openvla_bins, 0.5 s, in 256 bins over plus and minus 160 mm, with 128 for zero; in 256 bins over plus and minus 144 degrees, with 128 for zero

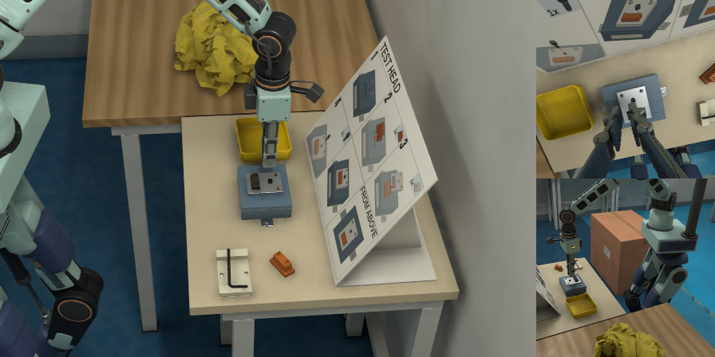R 2 -47 1762, -3 72 69, 12 69 -72, 14. Base. Camera 2082, 3 -73 -69

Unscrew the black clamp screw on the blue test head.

130 139 130 128 128 128 26 128 128 128
